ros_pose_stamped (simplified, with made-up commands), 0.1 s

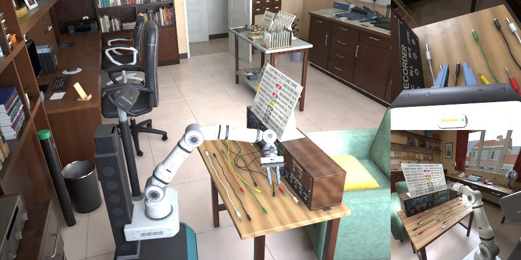R 663 -209 821, -1 -68 -73, -100 3 -1, 30. Camera 257 -1567 1862, 3 88 -47, 100 -7 -7
pose: {position: {x: 0.6626, y: -0.2090, z: 0.8211}, orientation: {x: 0.648, y: -0.669, z: 0.257, w: 0.259}}
gripper: {position: 0.0295}

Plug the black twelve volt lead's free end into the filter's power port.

pose: {position: {x: 0.6614, y: -0.2130, z: 0.8075}, orientation: {x: 0.636, y: -0.682, z: 0.248, w: 0.262}}
gripper: {position: 0.0235}
